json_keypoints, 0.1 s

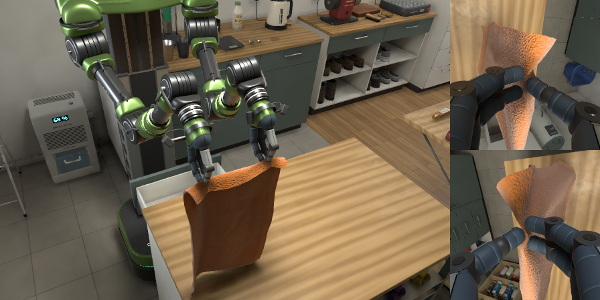R 804 -94 1272, 37 0 -93, -93 0 -37, 0, tips 0 -9 143, 12 9 145, -12 9 145. L 804 89 1275, 38 -1 -93, 93 -1 38, 1, tips 0 9 144, 12 -9 145, -12 -9 145. Base. Camera 1425 -376 1901, -69 37 -62, 46 89 2
{"right": {"points": [759.3, -93.8, 1383.6, 813.3, -94.1, 1276.0, 794.5, -94.0, 1268.5], "thumb": [0.0, -8.6, 142.6], "index": [11.5, 8.6, 144.7], "middle": [-11.5, 8.9, 144.6]}, "left": {"points": [758.9, 89.5, 1386.1, 813.9, 88.8, 1279.0, 794.1, 89.1, 1270.9], "thumb": [0.0, 9.3, 143.5], "index": [11.5, -9.4, 145.0], "middle": [-11.5, -9.0, 145.5]}, "base": [0.0, 0.0, 0.000]}

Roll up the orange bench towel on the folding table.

{"right": {"points": [765.5, -93.8, 1383.7, 819.6, -94.1, 1276.2, 800.5, -94.0, 1268.5], "thumb": [0.0, -7.0, 142.1], "index": [11.5, 7.2, 144.2], "middle": [-11.5, 7.3, 143.9]}, "left": {"points": [764.7, 89.5, 1385.6, 819.6, 88.8, 1278.4, 800.9, 89.0, 1270.7], "thumb": [0.0, 5.0, 142.1], "index": [11.5, -6.7, 143.9], "middle": [-11.5, -5.9, 144.5]}, "base": [0.1, 0.0, 0.000]}
